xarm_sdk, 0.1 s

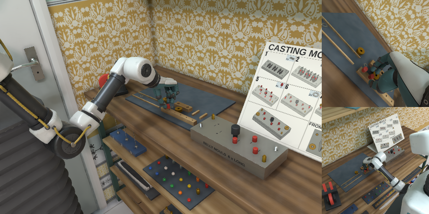R 544 -264 57, 11 -10 -99, 99 10 10, 22, tips 15 29 125, 24 65 125, 6 65 125, -10 40 66, -22 39 59. Base. Camera -99 -854 522, 63 61 -48, 65 -75 -10
arm.set_servo_cartesian([543.6, -264.3, 57.1, 174.0, 6.2, 94.9])
arm.set_gripper_position(191)
arm.move_thumb(14.6, 28.6, 124.5)
arm.move_index(23.7, 65.1, 125.4)
arm.move_middle(6.2, 65.2, 125.1)
arm.move_ring(-10.2, 40.3, 65.9)
arm.move_little(-21.5, 39.2, 59.5)
base.move(0.0, 0.0, 0.0)

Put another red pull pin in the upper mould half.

arm.set_servo_cartesian([543.8, -264.8, 48.2, 173.9, 6.2, 94.9])
arm.set_gripper_position(187)
arm.move_thumb(14.8, 28.9, 124.5)
arm.move_middle(6.1, 65.3, 125.1)
arm.move_ring(-10.2, 40.4, 66.1)
arm.move_little(-20.7, 39.2, 58.9)
base.move(0.1, 0.0, 0.0)
